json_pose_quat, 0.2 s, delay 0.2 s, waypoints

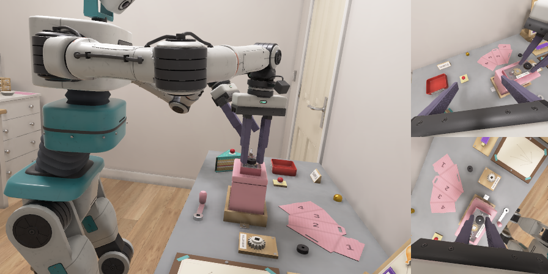R 509 -175 161, 0 0 -100, -98 -18 0, 33. L 537 10 193, 58 -28 -76, -43 -90 0, 128. Base. Camera 326 -923 396, 7 97 -24, 100 -5 8
{"right": {"position": [0.509, -0.175, 0.161], "rotation": [0.001, -0.769, 0.639, 0.001], "gripper": 0.033}, "left": {"position": [0.537, 0.010, 0.193], "rotation": [0.078, 0.916, -0.208, 0.334], "gripper": 0.128}, "base": [0.000, 0.000, 0.000]}

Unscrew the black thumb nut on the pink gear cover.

{"right": {"position": [0.509, -0.175, 0.160], "rotation": [0.002, -0.553, 0.833, 0.000]}, "left": {"position": [0.536, 0.010, 0.192]}}
